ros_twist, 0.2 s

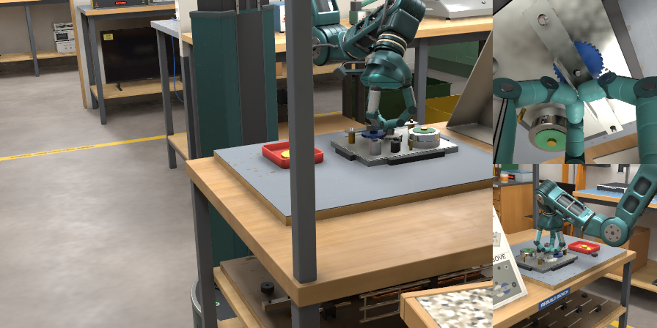R 444 -207 55, 0 0 -100, 4 100 0, 1, tips 0 -7 136, 11 6 136, -6 4 136. Base. Camera 1034 -1368 411, -61 73 -31, 78 63 -5

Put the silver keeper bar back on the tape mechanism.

twist: {linear: {x: 0.000, y: 0.000, z: 0.000}, angular: {x: 0.00, y: 0.00, z: 0.00}}
gripper: {position: 0.007}
thumb: {thumb_x: 0.000, thumb_y: -0.090, thumb_z: 0.040}
index: {index_x: 0.090, index_y: 0.045, index_z: 0.055}
middle: {middle_x: -0.100, middle_y: 0.060, middle_z: 0.055}
cmd_vel: {linear: {x: 0.000, y: 0.000}, angular: {z: 0.00}}
